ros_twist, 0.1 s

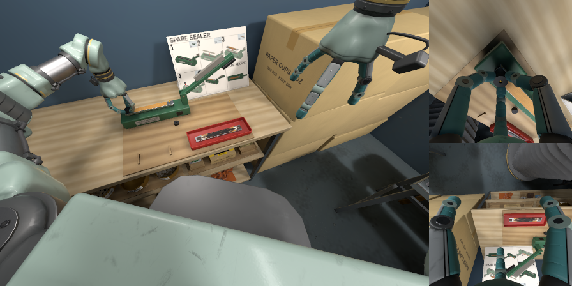R 423 -159 329, 0 0 -100, 0 100 0, 142, tips 0 -82 147, 71 41 147, -71 41 147. L 495 505 95, 0 0 -100, 93 36 0, 20, tips 0 18 146, 15 -10 146, -16 -8 146. Base. Camera 96 16 544, 55 12 -83, 21 -98 0

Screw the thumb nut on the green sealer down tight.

right_twist: {linear: {x: 0.000, y: 0.000, z: 0.000}, angular: {x: 0.00, y: 0.00, z: 0.00}}
right_gripper: {position: 0.142}
right_thumb: {thumb_x: 0.000, thumb_y: 0.000, thumb_z: 0.000}
right_index: {index_x: 0.000, index_y: 0.000, index_z: 0.000}
right_middle: {middle_x: 0.000, middle_y: 0.000, middle_z: 0.000}
left_twist: {linear: {x: -0.004, y: 0.001, z: -0.001}, angular: {x: -0.02, y: -0.03, z: -2.13}}
left_gripper: {position: 0.005}
left_thumb: {thumb_x: 0.000, thumb_y: 0.000, thumb_z: 0.000}
left_index: {index_x: 0.000, index_y: 0.000, index_z: 0.000}
left_middle: {middle_x: 0.000, middle_y: 0.000, middle_z: 0.000}
cmd_vel: {linear: {x: 0.000, y: 0.000}, angular: {z: 0.00}}
